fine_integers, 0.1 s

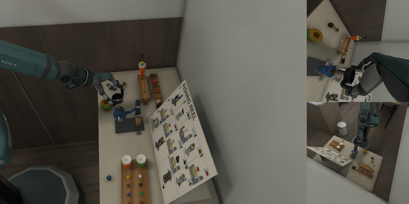R 599 -115 232, 34 -57 -75, 85 52 0, 48, tips 15 4 125, 16 90 126, 7 45 63. Base. Camera 376 -730 973, 35 53 -77, 86 -52 4
59895,-11465,23189,12132,21544,-4577,4831,1543,419,12456,1593,9042,12593,659,4457,6270,0,0,0

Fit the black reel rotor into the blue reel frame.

60071,-11558,21281,12129,21545,-4576,3273,1791,3917,12046,1756,5762,12235,662,4464,6267,1,0,0
